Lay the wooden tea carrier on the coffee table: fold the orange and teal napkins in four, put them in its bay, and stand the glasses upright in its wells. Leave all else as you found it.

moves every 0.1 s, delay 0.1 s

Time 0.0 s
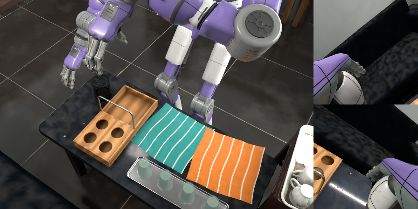C552 R426716455500600500438500421096t515488623i521606624m504606625r487607622e483637527 L472625389500600500561500579096t515512623i521394624m504394625r487393622e551598373

hold
Lm500502500
Li498500500m500519499r500511501
Li496500500m500544485r500542494
Li495500500m502555462r502563467
Lm502541456r503551448
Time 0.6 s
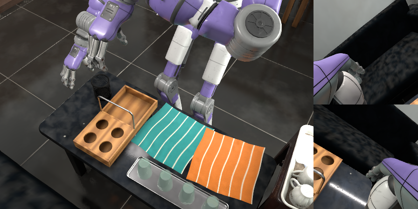C552 R426716455500600500438500421096t515488623i521606624m504606625r487607622e483637527 L472625389500600500561500579086t515512623i518395624m504428617r487423620e551598373

Li498500500m502518469r503523456
hold
Lm500501494r500500492
Lm500500495
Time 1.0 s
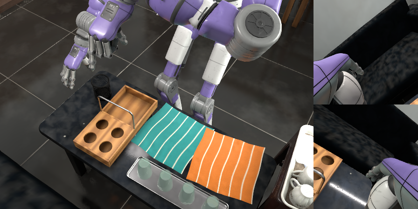C552 R426716455500600500438500421096t515488623i521606624m504606625r487607622e483637527 L472625389500600500561500579072t515512623i516395624m506457578r490460570e551598373

Rm500498500 Lr500500497
Ri498500500m500481499r500489501
Ri496500500m500456485r500458494
Ri495500500m502445462r502437467
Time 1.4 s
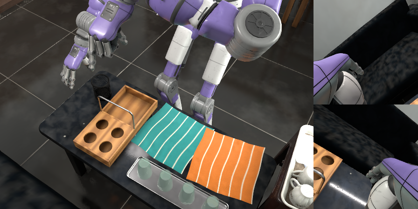C552 R426716455500600500438500421096t515488623i520606624m504594625r487599622e483637527 L472625389500600500561500579072t515512623i515395624m506457574r490460566e551598373

Rm502459456r503449447
Ri498500500m502482469r502478457
Rr501496479
Rm500499494r500499493
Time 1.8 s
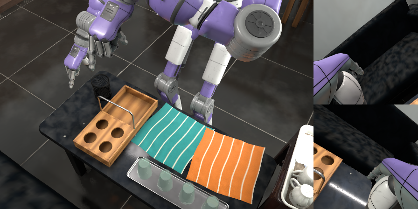C552 R426716455500600500438500421071t515488623i516605624m506544580r490540572e483637527 L472625389500600500561500579072t515512623i515395624m506457574r490460566e551598373

Ri500499500m500500495r500500495
R507496494500499500500t500506501i500494501 L506506496t500494501i500505501
R517491485500498500500t500511501i500489501 L515516490500498500500t500489501i500511501
R527485476500497500500t500512501i500485501 L524526485500497500500t500488501i500512501
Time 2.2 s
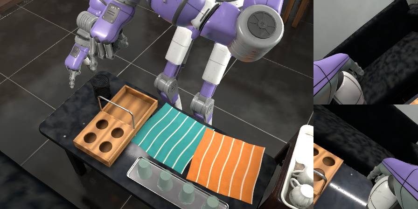C552 R428715453500600500439500421066t515491624i516601625m506543574r490540566e484638527 L473627388500600500561500579066t515509624i516398625m506457574r490460566e552598373

R533482470500495500500t500513500i500486500 L530533481500497500500t500487500i500513500
R536480467500495500500t500513500i500487500 L533536479500497500500t500487500i500513500
R538479466500495500500t500513500i500489500e515505489 L534537478500497500500t500487500i500513500e546506500
R538479466500495500500t500506500i500495500e507503490 L535537480500496500500t500495500i500505500e544503502
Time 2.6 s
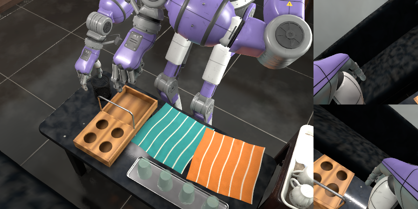C552 R443707440500600500445500417040t515508624i516583625m506543574r490540566e492640523 L486641380500600500557500582041t515492624i516416625m506457574r490460566e568603373

R537479467500495500500t500504500i500496500e500502490 L536537482500496500500t501484499i501514499m500500498r500499498
R538479466500495500500t500503500e496503489 L538536485500496500500t500497500i500503500m500500501r500499500
R539479465500495500500e495503485 L541536489500496500500t499498500i499501500m500500501
R539479465500495499500t500501500i500498500e490503482 L542534494500497501500t499503500r500500501
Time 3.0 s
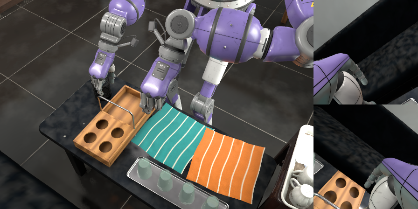C552 R459698425499600500451500413031t515514624i516578625m506543574r490540566e493641518 L502657372500600500552500585026t516482624i516425625m506457574r490459565e587604374

R538479466500494499500t500507499i500492499m500500499r500500499e487502479 L543531499500498501500
R537480468500494500500t500502500i499500500m500500501r500501500e487502476 L543529505500498500500
R538479466500495500500m500500501r500500501e485501471 L543527508500497499500
R536481468500495499500m500500501r500500501e481500469 L536522508
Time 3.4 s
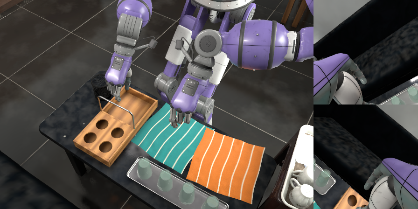C552 R476689410499600500458500409026t515518624i515574625m506543574r490540566e489642509 L521671373500600500549500587029t515484624i515423625m506457574r490459566e604603379

R533482470500495499500e479497467 L529518507500498500500
R528485475500496500500e486497470 L522514505
R523487480500497500500e498498476 L517511504500499500500
R518490485500498499500 L511507502
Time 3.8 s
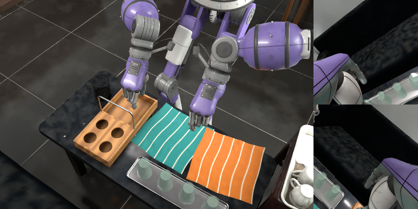C552 R489682398499600500464500407028t515517624i515577625m506543575r490540566e482642496 L533678375500600500547500588029t515484624i515423625m506457574r490459566e613601383

R512493488500498499500 L505502501
R507496493
R503498497
hold
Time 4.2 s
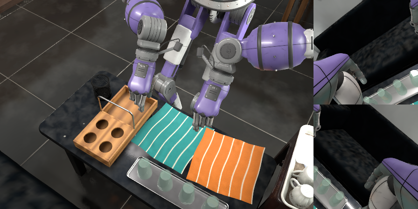C552 R493679394500600501466501406028t515517624i515577625m506543575r490540566e484642489 L535679376500600500547500588029t515484624i515423625m506457574r490459566e615600384

hold
hold
B499502500
B496506500
B492512500
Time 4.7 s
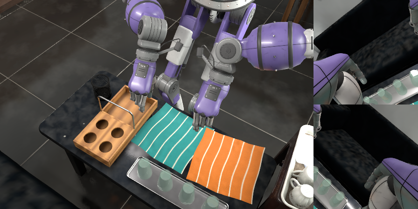C552 R494679394500600500466500406028t515517624i515577625m506543575r490540566e484642489 L535679376500600500547500588029t515484624i515423625m506457574r490459566e615600384

B488518500
B484523500
B481528500
B479531500
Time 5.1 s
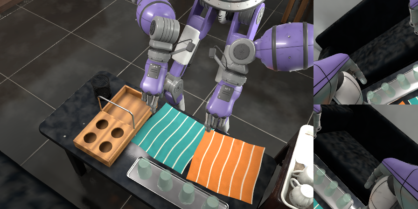C552 R504679393500600500466500406028t515517624i515577625m506543575r490540566e493642489 L545679375500600500547500588029t515484624i515423625m506457574r490459566e623600383

B477534500
B476535500
B475536500
B476536500
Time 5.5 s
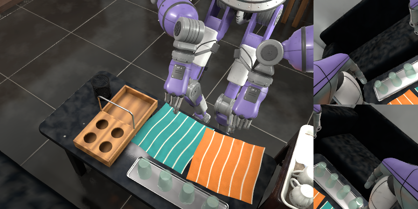C552 R522679392500600500466500406028t515517624i515577625m506543575r490540566e510642488 L563679374500600500547500588029t515484624i515423625m506457574r490459566e640600382

B478534500
B479531500
B481527500
B484523500
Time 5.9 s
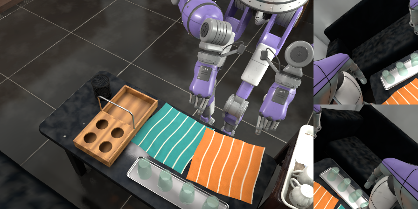C552 R539679391500600500466500406028t515517624i515577625m506543575r490540566e528642486 L580679373500600500547500588029t515484624i515423625m506457574r490459566e658600381

L499500500 B488519500
B492513500
B495507500
hold
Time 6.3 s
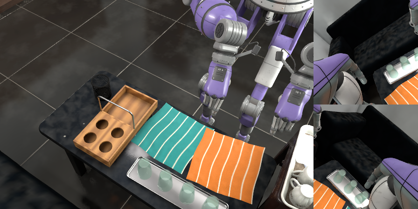C552 R548679390500600500466500406028t515517624i515577625m506543575r490540566e538642486 L589679372500600500547500588029t515484624i515423625m506457574r490459566e668600380

hold
hold
hold
hold
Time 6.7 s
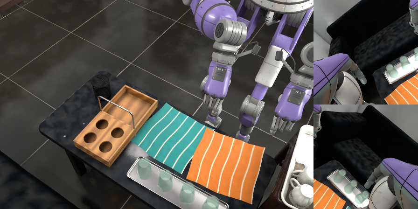C552 R548679390500600500466500406028t515517624i515577625m506543575r490540566e538642486 L589679372500600500547500588029t515484624i515423625m506457574r490459566e669600380

hold
hold
hold
R501504500e504504501 L501504501e502506502
R501509501e509510502 L501509501e504514505
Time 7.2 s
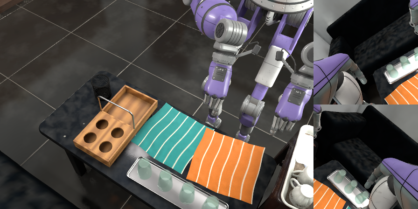C552 R548679390500600500466500406028t515517624i515577625m506543575r490540566e538642486 L589679372500600500547500588029t515484624i515423625m506457574r490459566e669600380

R501515502501500499500e511517502 L501515502501500499500e504521506
R500518501e510522501 L501518501e504525506
R501522501e510525502 L501522501e504529506
R500525500e511525502 L500525500e504530507
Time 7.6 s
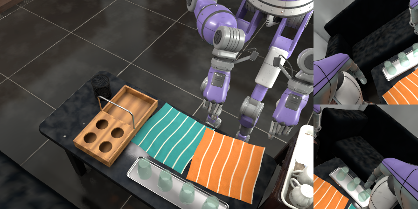C552 R548687391501600501466502406028t515517624i515577625m506543575r490540566e542648486 L590686373501600501547498588029t515484624i515423625m506457574r490459566e671608382

R500525500e510524502 L500525500e503530507
R500522500e507523501 L500522500e503527505
R500521499e506522500 L499521500e502525504
R499519499e506521500 L499519499e502524504
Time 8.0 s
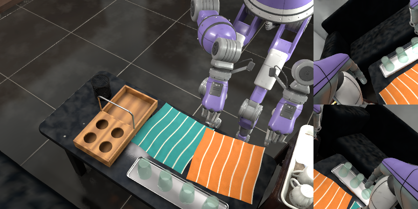C552 R549697391501600501466502406028t515517624i515577625m506543575r490540566e546659487 L590697373501600501547499588029t515484624i515423625m506457574r490459566e672621385

R499520500e506521500 L500520500e502524504
R500521500e506521501 L500521500e502524504
R500520500e505521500 L500521500e502524504
R500520499e505520500 L500520499e502523504
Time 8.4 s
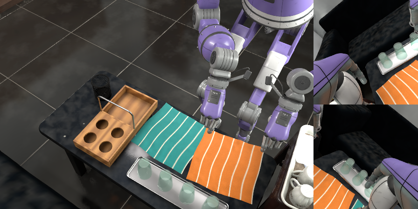C552 R549706391501600501466502406028t515517624i515577625m506543575r490540566e549668487 L590706373501600501547499588029t515484624i515423625m506457574r490459566e673631387

R500521499e505519500 L499520499e501523505
R500520500e505519501 L499520500e501523505
R500520500e505519501 L500521500e501523505
R500519500e505519500 L500519500e502521504
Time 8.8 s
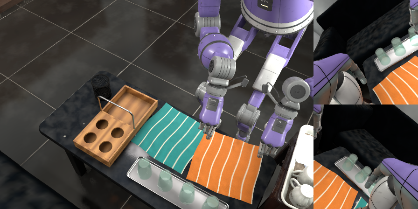C552 R548715391501600501466501406028t515517624i515577625m506543575r490540566e551676487 L589714372501600501547499588029t515484624i515423625m506457574r490459566e673641389

R500520500e505519501 L500519500e502522504
R499520500e505519501 L500520500e501523506
R499520500e505519500 L500520500e501523506
R500521500e506520500 L499522500e501525507
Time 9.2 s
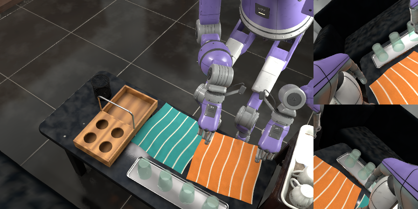C552 R548723391501600501466502406028t515517624i515577625m506543575r490540566e553684487 L590723373501600501547499588029t515484624i515423625m506457574r490459566e674651391

R500521499e506520500 L499521499e501525507
R500520499499500501500e506519500 L500520499e502524508
R500519500e507519500 L500519500499500501500e502524509
R500515500e508519499 L500516500e503524509
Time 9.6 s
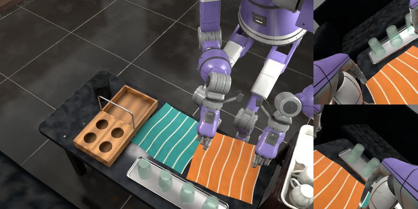C552 R548732390500600501466501406028t515517624i515577625m506543575r490540566e555693487 L589732372501600501547499588029t515484624i515423625m506457574r490459566e674661393

R499510500e508516498 L500510499e502520509
Re507508499 Le501514510
R500501500
L500501500
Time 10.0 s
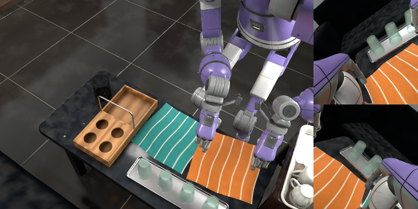C552 R548735390500600500466500406028t515517624i515577625m506543575r490540566e559699487 L589735372500600500547500588029t515484624i515423625m506457574r490459566e675670397

hold
hold
R500501500
R500510500 L500509500
R500523500 L500523501
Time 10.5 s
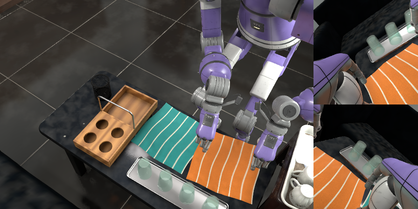C552 R548736390500600500466500406028t515517624i515577625m506543575r490540566e559699487 L589735372500600500547500588029t515484624i515423625m506457574r490459566e675670398

R500531500 L500531501500499500500
R500533500 L500532501
R501529501500499500500 L501528501
R501523501 L501522501
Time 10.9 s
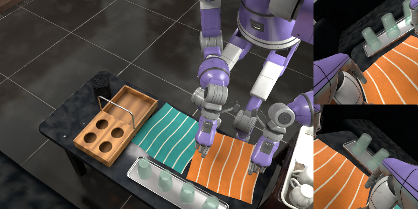C552 R548747390500600501466501406028t515517624i515577625m506543575r490540566e558699488 L589747372500600500546500589029t515484624i515423625m506457574r490459566e673675402

R500517500 L500518500
R500514500499500500500 L500515500
R500511500 L500510500
R500508500 L500506500
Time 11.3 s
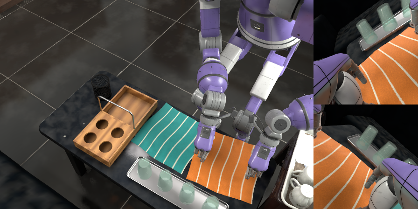C552 R548755390500600500467500406028t515517624i515577625m506543575r490540566e558699488 L589755372500600500546500589029t515484624i515423625m506457574r490459566e670678405

R500505500 L500505500
R500505500 L500505500
R500505500 L500505500
R500504499 L500504500
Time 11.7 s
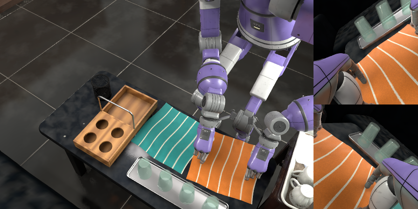C552 R548758391500600500467500406028t515517624i515577625m506543575r490540566e557699488 L589758372500600500546500589029t515484624i515423625m506457574r490459566e670679406

R500505500 L500504500
R500506501 L501505500
hold
Ri501502500 L501505501
Rt501502500 Lt501499501
Li501499501
hold
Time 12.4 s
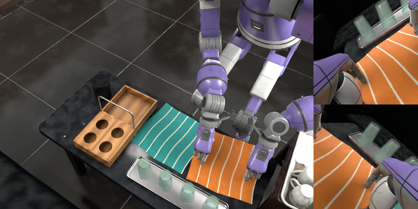C552 R548759390500600500467500406030t515515624i515577625m506543575r490540566e557699487 L589758372500600500546500589029t514484624i515423625m506457574r490459566e669680406

R500505501t501506500i500496500 Lt501495500i501505500
Rt501505500 L501505500i500505500
Li500505500
Rt501505500i500496500 L501504500t500494500i500505500
Ri500496500 L501504501i500505500
R500504502t500505500 Lt500495500i500506500
